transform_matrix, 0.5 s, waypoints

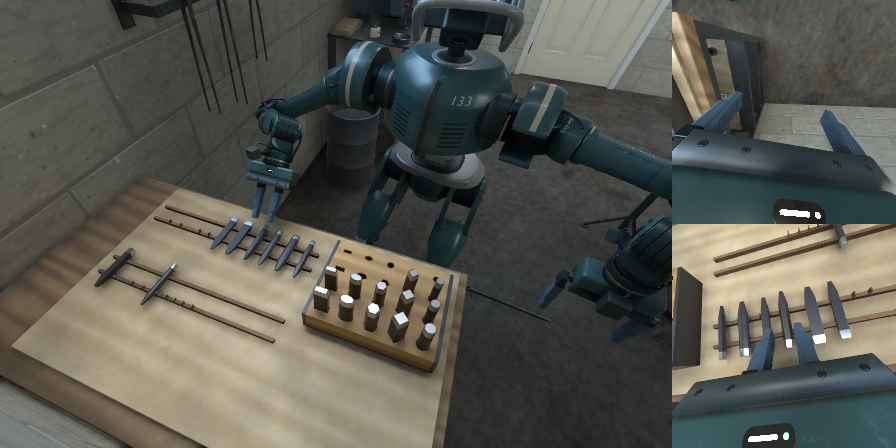R 469 -246 81, 69 14 -71, 20 -98 0, 28. L 379 420 114, 0 0 -100, 0 100 0, 110. Base. Camera 852 190 664, -58 -35 -74, -53 85 1
right matrix: 0.693 0.196 0.694 0.469 0.137 -0.981 0.141 -0.246 0.708 -0.003 -0.706 0.081; gripper: 0.028
left matrix: -1.000 -0.001 0.000 0.379 -0.001 1.000 -0.001 0.420 0.000 -0.001 -1.000 0.114; gripper: 0.110
base: 0.000 0.000 0.000

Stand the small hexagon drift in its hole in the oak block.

right matrix: 0.691 0.196 0.696 0.477 0.139 -0.981 0.139 -0.246 0.709 0.000 -0.705 0.033
left matrix: -1.000 0.000 0.000 0.378 0.000 1.000 -0.001 0.420 0.000 -0.001 -1.000 0.114
